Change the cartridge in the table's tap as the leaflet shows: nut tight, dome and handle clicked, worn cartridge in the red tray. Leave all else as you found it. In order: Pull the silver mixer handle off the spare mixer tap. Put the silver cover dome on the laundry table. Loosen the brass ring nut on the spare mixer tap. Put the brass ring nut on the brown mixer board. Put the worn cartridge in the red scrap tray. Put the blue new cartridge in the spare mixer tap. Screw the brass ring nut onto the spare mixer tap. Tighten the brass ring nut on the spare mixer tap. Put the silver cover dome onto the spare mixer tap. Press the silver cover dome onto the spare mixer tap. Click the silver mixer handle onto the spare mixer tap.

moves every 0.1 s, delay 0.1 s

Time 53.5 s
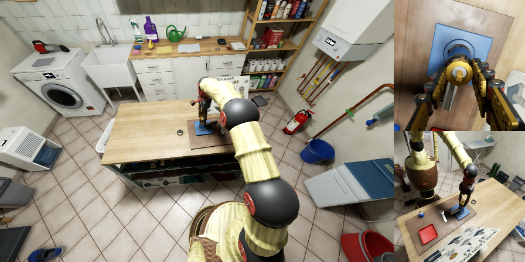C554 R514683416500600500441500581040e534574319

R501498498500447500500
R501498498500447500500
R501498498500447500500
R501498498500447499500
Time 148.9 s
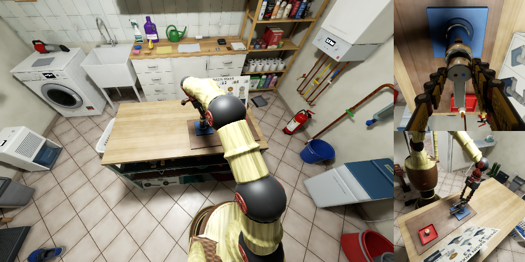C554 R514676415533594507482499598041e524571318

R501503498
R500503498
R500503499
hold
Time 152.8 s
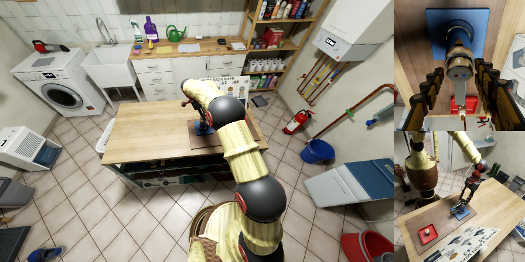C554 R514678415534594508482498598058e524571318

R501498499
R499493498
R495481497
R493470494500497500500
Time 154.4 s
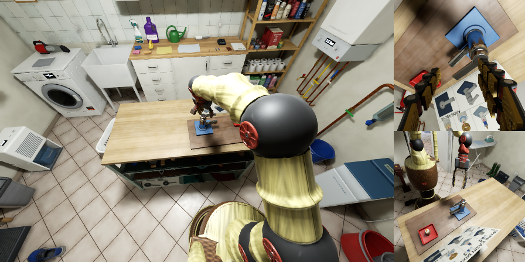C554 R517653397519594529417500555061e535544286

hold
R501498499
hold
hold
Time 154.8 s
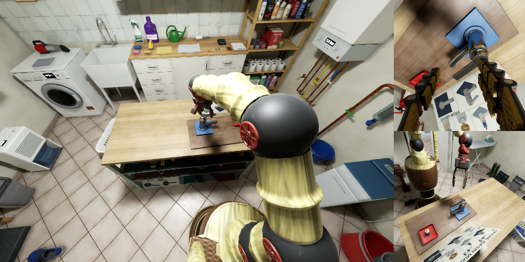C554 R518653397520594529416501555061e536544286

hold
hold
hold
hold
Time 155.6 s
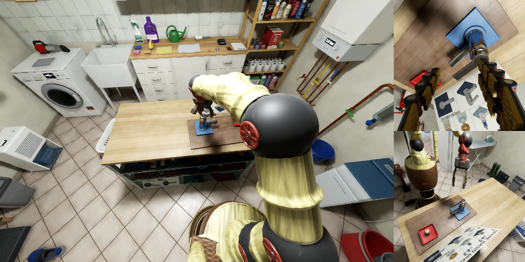C554 R518653397520594529417501555061e536544286

done
